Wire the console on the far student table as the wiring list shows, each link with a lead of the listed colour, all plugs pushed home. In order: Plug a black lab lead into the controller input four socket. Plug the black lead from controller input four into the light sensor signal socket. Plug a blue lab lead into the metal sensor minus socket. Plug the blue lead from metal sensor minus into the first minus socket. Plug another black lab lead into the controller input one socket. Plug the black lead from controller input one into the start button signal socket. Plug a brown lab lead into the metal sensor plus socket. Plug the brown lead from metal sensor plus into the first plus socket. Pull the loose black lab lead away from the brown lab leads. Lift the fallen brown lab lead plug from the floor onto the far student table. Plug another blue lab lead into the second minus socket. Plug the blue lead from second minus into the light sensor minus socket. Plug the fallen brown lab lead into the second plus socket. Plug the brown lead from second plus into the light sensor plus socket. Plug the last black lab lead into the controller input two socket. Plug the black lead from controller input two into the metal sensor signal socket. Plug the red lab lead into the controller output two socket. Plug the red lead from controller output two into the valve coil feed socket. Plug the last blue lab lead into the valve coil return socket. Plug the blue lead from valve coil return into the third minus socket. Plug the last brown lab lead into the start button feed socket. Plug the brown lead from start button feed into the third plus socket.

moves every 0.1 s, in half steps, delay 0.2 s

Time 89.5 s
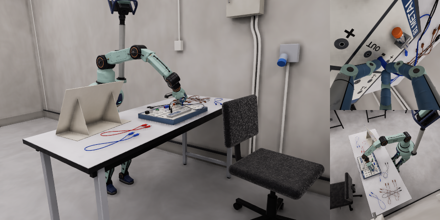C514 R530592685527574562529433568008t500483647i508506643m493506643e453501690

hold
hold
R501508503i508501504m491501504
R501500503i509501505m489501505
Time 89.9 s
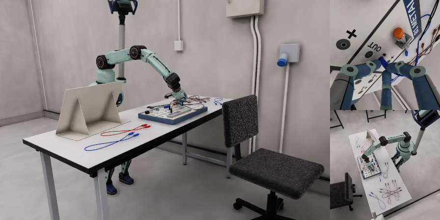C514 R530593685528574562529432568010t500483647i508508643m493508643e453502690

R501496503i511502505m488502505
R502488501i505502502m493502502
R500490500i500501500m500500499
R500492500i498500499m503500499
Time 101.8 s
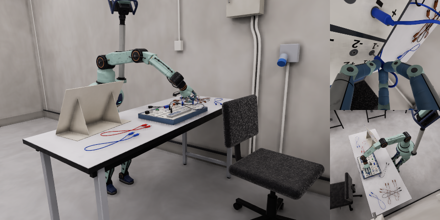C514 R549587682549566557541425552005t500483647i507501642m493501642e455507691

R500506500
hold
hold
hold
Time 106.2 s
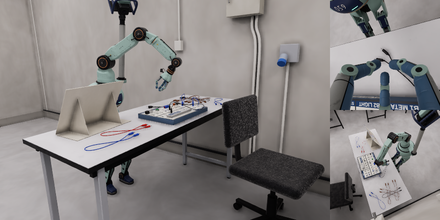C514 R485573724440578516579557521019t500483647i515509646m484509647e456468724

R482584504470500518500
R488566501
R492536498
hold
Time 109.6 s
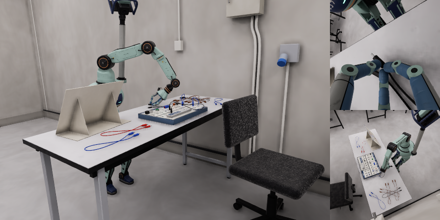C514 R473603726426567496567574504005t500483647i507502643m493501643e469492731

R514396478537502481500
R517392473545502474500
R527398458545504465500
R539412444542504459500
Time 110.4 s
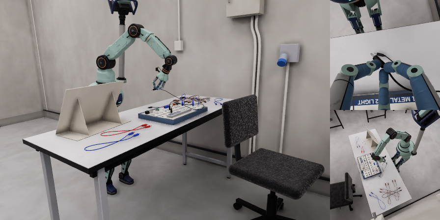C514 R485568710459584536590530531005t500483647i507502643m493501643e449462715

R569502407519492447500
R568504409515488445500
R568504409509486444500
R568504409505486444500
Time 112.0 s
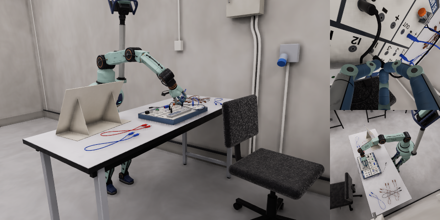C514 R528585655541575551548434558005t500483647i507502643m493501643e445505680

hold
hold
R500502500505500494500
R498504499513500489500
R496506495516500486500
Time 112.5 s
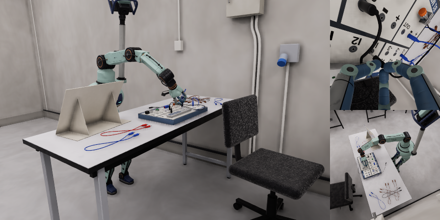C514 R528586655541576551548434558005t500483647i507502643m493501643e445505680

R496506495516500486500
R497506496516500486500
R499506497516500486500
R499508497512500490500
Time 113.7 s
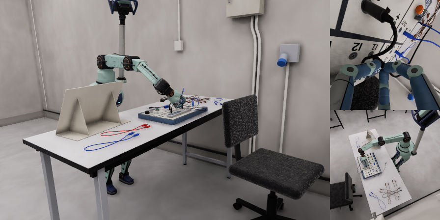C514 R527589655552558563536418545005t500483647i507502643m493502643e442520675

R498506499
R497508496499500502500
R497508496493500505500
R500508500485500510500
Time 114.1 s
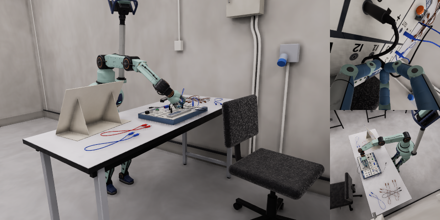C514 R527589655552558563536418545005t500483647i507503643m493503643e442520675

R501508503481500515500
R501508503481500515500
R500506500481500515500
R500506500483500516500
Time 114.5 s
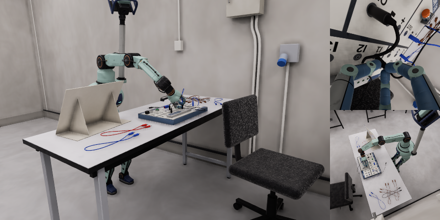C514 R527590654547568557542426553006t500483647i507505643m493504643e443515677

R500510500
R498516499495500504500
R497520496
R498522499
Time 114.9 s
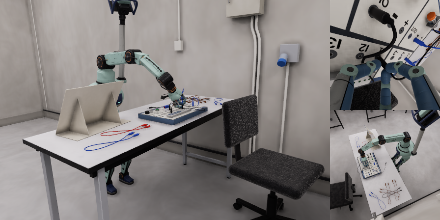C514 R527591654542576550547435559008t500483647i507506643m493506643e445508679

R500524500i492493495m509493494
R500520500
hold
hold
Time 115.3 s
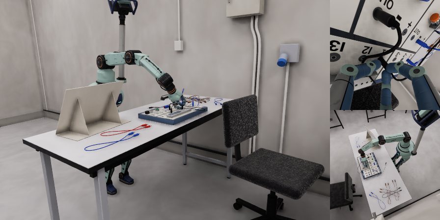C514 R527592654542576550547435559009t500483647i508507643m493507643e445510679

R502508501i508501504m491501504
R502500501i510502504m490502504
R502494501i511502504m488503504
R500488500i505502502m494502502
R498490499i500501500m500501500
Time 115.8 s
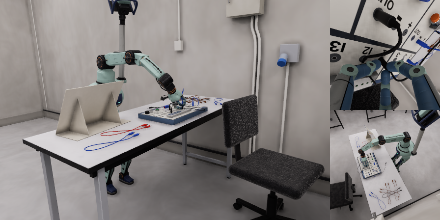C514 R526593654541576550548435559014t500483647i512507646m488507646e445510679

R498492499i498500499m502500499
R497488496
R493480492
R486470484
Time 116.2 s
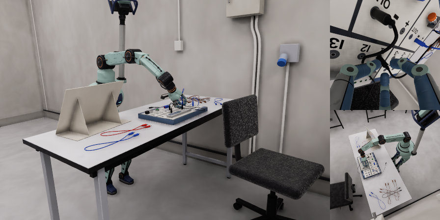C514 R526591654541576550548435559020t500483647i516509647m484509647e445507679

R482458479499500502500
R489432487499502506500
R492412507499506515500
R479420541501510532500
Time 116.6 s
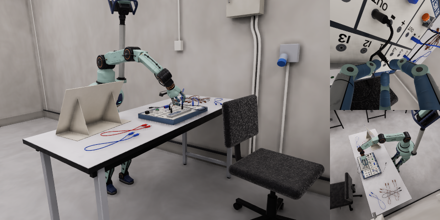C514 R524586651541577549548436560019t500483647i516509646m484509646e443503678

R464444569503514549500
R455470585503514558500
R452488592501514559500
R450496596496512559500
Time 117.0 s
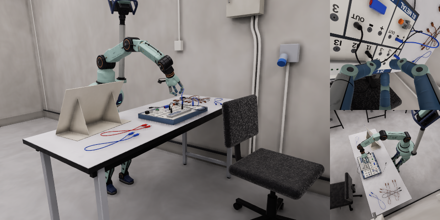C514 R519568658527584547566448555019t500483647i516509646m484509646e443486685

R450498596490512558500
R448500599484510557500
R450502600479508557500
R450502600474504554500
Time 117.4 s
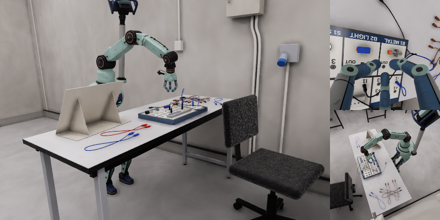C514 R507567678495590544587482547019t500483647i516509646m485509646e447474697

R448504599467502550500
R449510597461498548500
R450522591461494545500
R453546577458494541500
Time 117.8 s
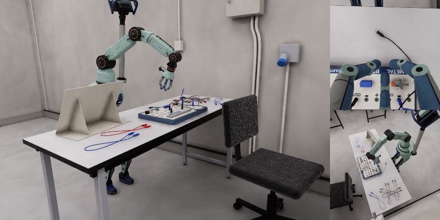C514 R497567697465589530588520542019t500483647i516509646m485509646e451468711

R461568556454496537500
R473586531452498531500
R481592510455498521500
R486580502472498510500
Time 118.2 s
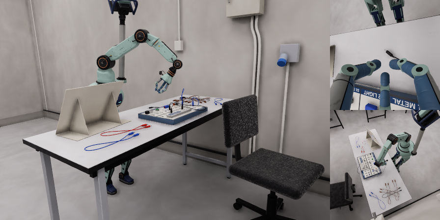C514 R485576715435576499573562529019t500483647i516509646m485509646e460473726

R489562499
R494534499
R498512499500500500500
hold
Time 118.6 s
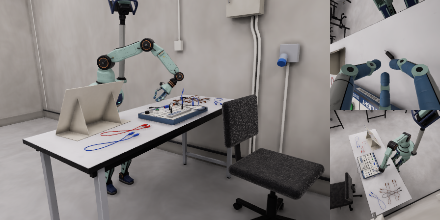C514 R481593716428567483565574515019t500483647i516509646m485509646e467488731

R500500500
R496502500
R480524496
R463544494503498499500
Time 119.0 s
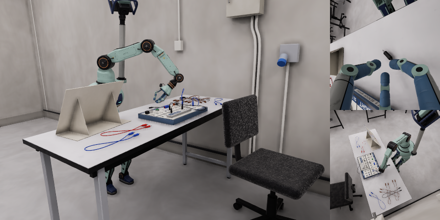C514 R481595716428567483565574515019t500483647i516509646m485509646e468489731

R467546494
R483536498500498500500
R496526500
R500520500
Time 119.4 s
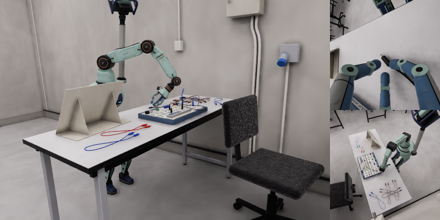C514 R475602715428567483565574516019t500483647i516509646m485509646e468491729

hold
R498504499
hold
Ri499502501m500502502
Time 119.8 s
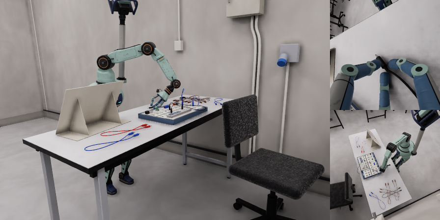C514 R475606715428567482565574516018t500483647i515507646m485507646e469494729

Ri490496500m510496500
Ri484492491m517492490
Ri486493491m515493490
Ri489495492m511495491
Ri490499496m510499495
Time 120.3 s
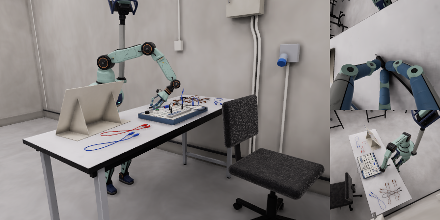C514 R474606715428567482565574516007t500483647i509503644m492502644e469494729

Ri490500497m510501496
Rm509501496
hold
Ri491499495
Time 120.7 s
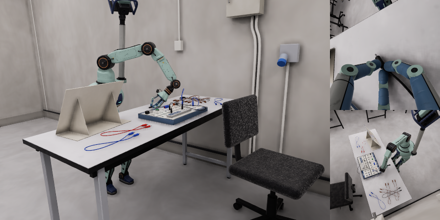C514 R474606715428567482565574516007t500483647i508502644m491502643e469494729

hold
hold
hold
hold
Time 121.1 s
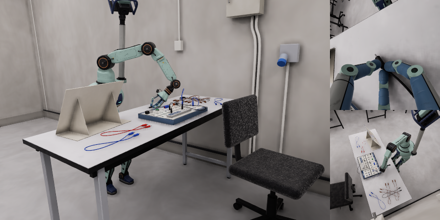C514 R475606715428567482565574516007t500483647i508503644m491502643e469494729

hold
R500496500
R500490500
R500482500
R500474500498502499500
R503452495490508497500
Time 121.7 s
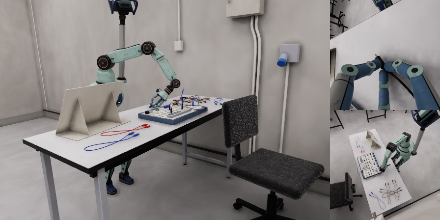C514 R475605714428567482565574516007t500483647i509503644m491502643e469493729

R505430487479516493500
R504422484466524487500
R504422484456530484500
R505424482456536481500
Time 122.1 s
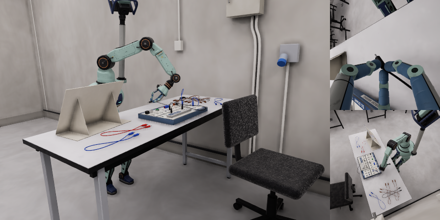C514 R475593713429568481569572502007t500483647i509503644m491502643e466485729

R506430476457536479500
R508438468458538480500
R512446461458540480500
R513458453461540480500
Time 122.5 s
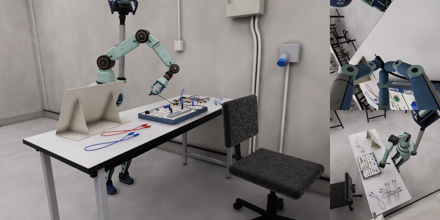C514 R476577708434571476574555461007t500483647i509503644m491502643e459471729

R514466447461540480500
R515478442460542481500
R517486441462544482500
R518494440462542482500
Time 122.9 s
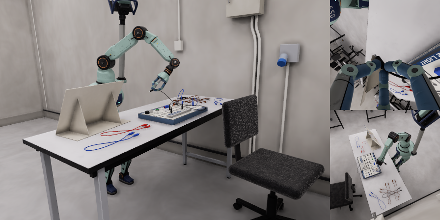C514 R479568697437574475562528427007t500483647i509503644m491502643e455465725

R517498437462542482500
R517500437462544482500
R517500437461544480500
R516500439461542480500
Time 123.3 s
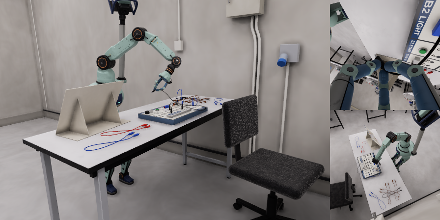C514 R483567684438575475535497406007t500483647i509503644m491502643e455468719

R516500439462542482500
R517500437462542482500
R517502437461542480500
R516502439461542480500
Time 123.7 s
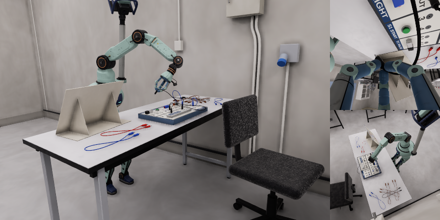C514 R486567670440575473501467406007t500483647i509503644m491502643e455473713

R516502439461540480500
R517504437461540480500
R516510439462542478500
R516520440462542478500
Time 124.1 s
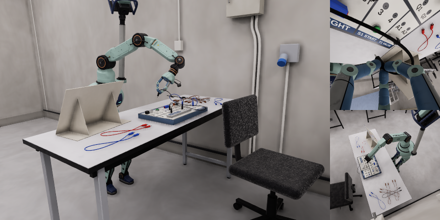C514 R490567656442576470466445424007t500483647i509503644m491502643e456479708

R514532447463540480500
R512552461473528486500
R507570479486514493500
R503568490
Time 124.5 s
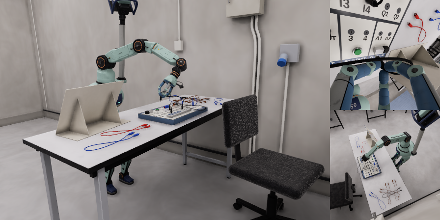C514 R493571645444576468440436453007t500483647i509503644m491502643e458490702

R501552498498500499500
R500528500
hold
hold
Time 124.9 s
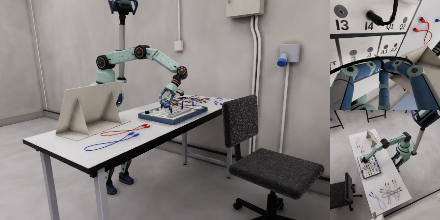C514 R494585642444576467435435461007t500483647i509503644m491502643e460501700

hold
R500502500501500494500
R500504500502500488500
R498504499503500486500
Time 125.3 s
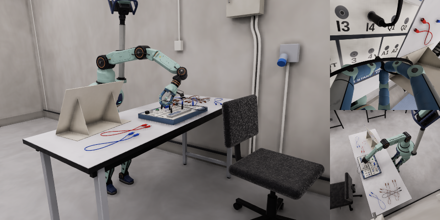C514 R494586642444576467435435461007t500483647i509503644m491502643e460502700

R498504499503500486500
R499506502
R500504500
R500508500
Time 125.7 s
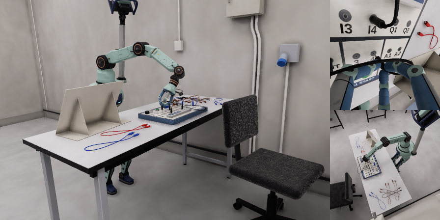C514 R494587642452582468429443460007t500483647i509503644m491502643e458495699

R500508500
R500508500
hold
R502502501
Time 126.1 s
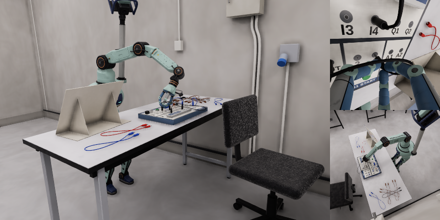C514 R494589642452582468429443460007t500483647i509503644m491502643e458495699

hold
R500502500
hold
hold
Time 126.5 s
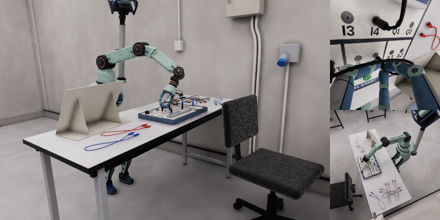C514 R494589642452582468429443460007t500483647i509503643m491503643e458496699

R500504500
R498508499
R500514500
R500516500
